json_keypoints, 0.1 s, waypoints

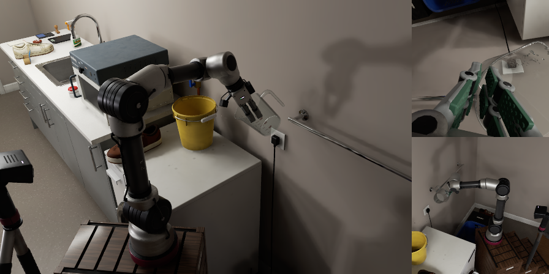R 597 -428 390, 19 -44 -88, 95 29 6, 10. Camera -628 -450 1089, 83 14 -54, 13 -99 -5
{"arm": {"points": [574.6, -375.0, 495.1, 582.8, -432.1, 388.8, 611.5, -423.4, 390.6]}}

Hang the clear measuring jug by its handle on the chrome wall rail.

{"arm": {"points": [507.1, -430.4, 505.7, 521.1, -480.4, 397.1, 540.0, -473.1, 398.0]}}
